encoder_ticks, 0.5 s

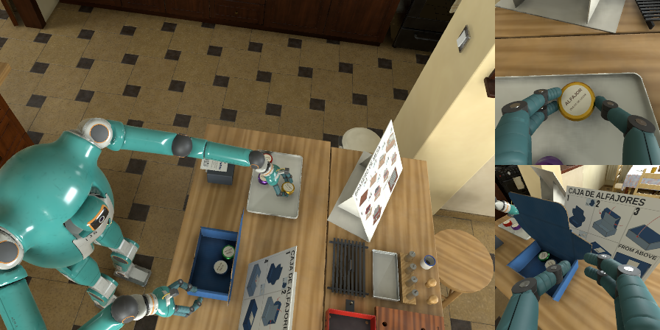R joints 53 47 -26 109 61 -64 99, 567 -92 1047, 58 58 -57, 71 -71 0, 20, tips 0 -19 145, 12 18 146, -12 18 146. L joints 52 41 -7 41 35 -51 89, 684 524 823, 60 16 -78, 19 -98 -6, 49, tips 0 33 146, 12 -31 146, -12 -34 147. Torso joints 483. Base. Camera 792 -366 2356, -17 51 -84, 92 39 5
2650,2578,1756,3288,2744,1319,3170,20,0,-19,145,12,18,146,-12,18,146,2636,2510,1969,2513,2450,1472,3065,49,0,33,146,12,-31,146,-12,-34,147,483,0,0,2048

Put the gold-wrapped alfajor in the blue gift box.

2648,2577,1755,3286,2744,1320,3169,20,0,-19,146,12,18,146,-12,18,146,2456,2557,1961,2942,2467,1302,3153,34,0,27,145,12,-27,146,-12,-29,146,484,0,0,2048
